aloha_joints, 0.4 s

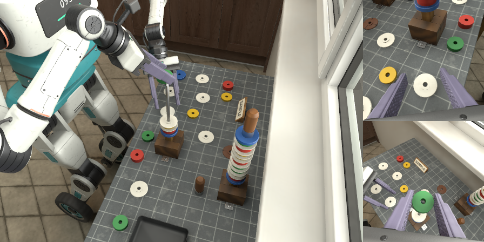R joints 74 38 -50 120 -103 86 23, 468 -44 337, 40 51 -76, 79 -62 0, 42. L joints 32 58 -67 129 -143 48 21, 393 100 49, 41 -50 -76, -77 -64 0, 68. Torso joints 345. Base. Camera 763 -587 870, -27 59 -76, 91 42 0
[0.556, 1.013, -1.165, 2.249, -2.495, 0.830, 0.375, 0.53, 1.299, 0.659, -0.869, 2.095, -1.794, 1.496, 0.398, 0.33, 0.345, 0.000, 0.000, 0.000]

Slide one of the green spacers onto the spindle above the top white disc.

[0.535, 0.994, -1.212, 2.184, -2.552, 0.764, 0.380, 0.53, 1.276, 0.654, -0.885, 2.086, -1.821, 1.475, 0.386, 0.25, 0.345, 0.000, 0.000, 0.000]
